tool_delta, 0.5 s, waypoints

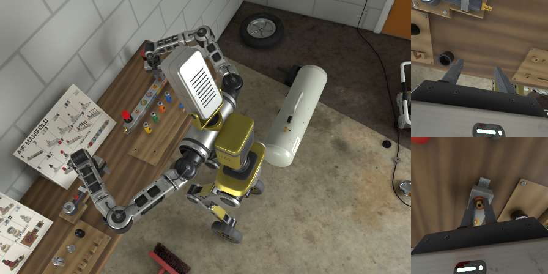R -420 1386 1200, -1 100 0, 100 1 3, 19. L -606 1277 558, 0 100 0, 46 0 89, 70. Base. Camera 2234, -10 86 50, 99 12 0

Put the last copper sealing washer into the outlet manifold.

R500500497500500496511 L500500500 B500500500
